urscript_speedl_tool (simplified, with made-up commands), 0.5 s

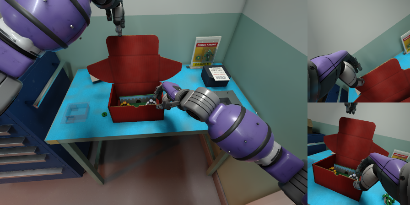R 17 419 397, -43 88 22, -7 -27 96, 26, tips 15 26 124, 23 67 125, 6 68 126, -10 41 66. L -115 197 529, -2 97 25, 7 25 -96, 26, tips 14 -27 124, 24 -67 125, 6 -67 125, -10 -40 66. Base. Head -8 47. Camera 556, 0 73 68, 100 0 0

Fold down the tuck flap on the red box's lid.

right: speedl(in_tool([-0.001, 0.001, 0.031, 0.00, 0.02, 0.00]), a=5)
right: rq_move(185)
right: set_thumb([0.000, 0.000, 0.000])
right: set_index([0.000, 0.000, 0.000])
right: set_middle([0.000, 0.000, 0.000])
right: set_ring([0.000, 0.000, 0.000])
left: speedl(in_tool([0.001, -0.002, 0.023, 0.00, 0.00, 0.01]), a=5)
left: rq_move(186)
left: set_thumb([0.000, 0.000, 0.000])
left: set_index([0.000, 0.000, 0.000])
left: set_middle([0.000, 0.000, 0.000])
left: set_ring([0.000, 0.000, 0.000])
set_base([0.000, 0.000, 0.000])
set_head([0.00, 0.00])
